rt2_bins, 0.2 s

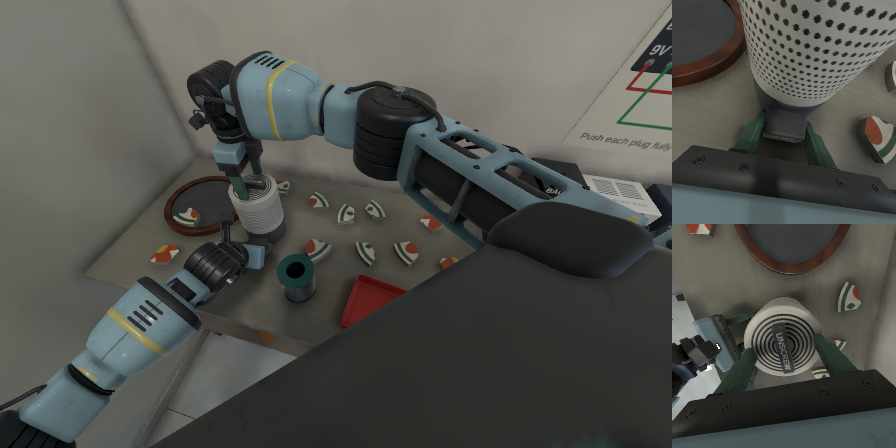R 648 -89 948, 0 0 -100, 79 -62 0, 80. L 589 -45 787, 56 -42 -71, -61 -79 -1, 50. Base. Head -30 51. Camera 158 -38 1351, 54 -31 -78, -50 -87 0

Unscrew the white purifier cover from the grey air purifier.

0 128 128 128 128 128 126 69 128 128 128 128 128 128 162 128 128 128 128 128
